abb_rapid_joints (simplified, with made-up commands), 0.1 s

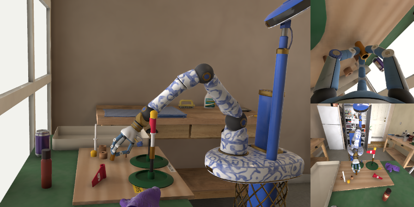R joints -11 38 -26 101 80 13 -71, 686 -93 61, 63 -9 -77, 76 -11 64, 17, tips 0 -15 144, 16 8 145, -15 7 146. Torso joints 579. Base. Camera 1050 1288 521, -37 -92 -15, -93 37 4
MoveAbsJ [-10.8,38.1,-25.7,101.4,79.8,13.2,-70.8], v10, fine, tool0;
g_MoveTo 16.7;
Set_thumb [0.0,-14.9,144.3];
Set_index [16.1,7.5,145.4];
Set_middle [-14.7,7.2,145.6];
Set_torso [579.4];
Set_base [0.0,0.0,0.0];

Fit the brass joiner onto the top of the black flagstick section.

MoveAbsJ [-11.1,38.0,-26.1,101.3,79.2,13.4,-70.0], v20, fine, tool0;
g_MoveTo 1.8;
Set_thumb [0.0,-6.6,140.2];
Set_index [-0.3,1.2,137.1];
Set_middle [2.8,0.2,136.1];
